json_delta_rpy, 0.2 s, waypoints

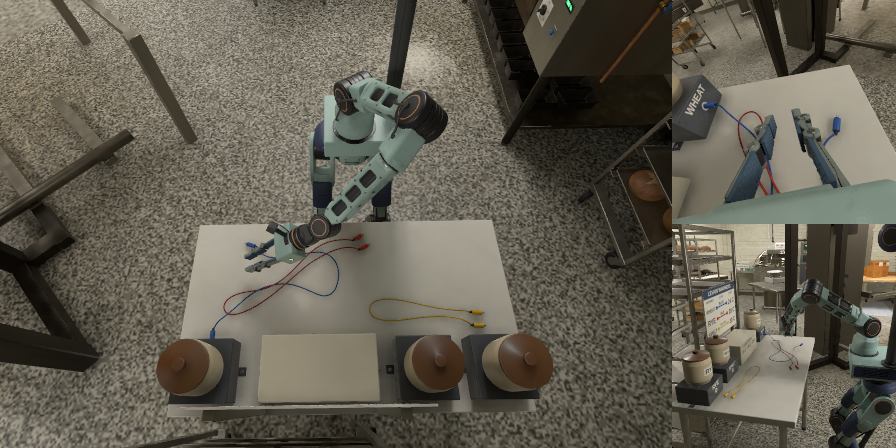R 502 -318 91, 12 -80 -59, -99 -15 0, 29. Base. Camera 883 -57 1092, -45 -1 -89, 1 100 -2

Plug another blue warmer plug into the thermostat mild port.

{"arm": {"position": {"x": -40.1, "y": 29.1, "z": -13.5}, "rotation": {"roll": 0.6, "pitch": 0.2, "yaw": -18.2}}, "base": {"forward": 0.3, "left": -0.3, "turn_left": 0.0}}
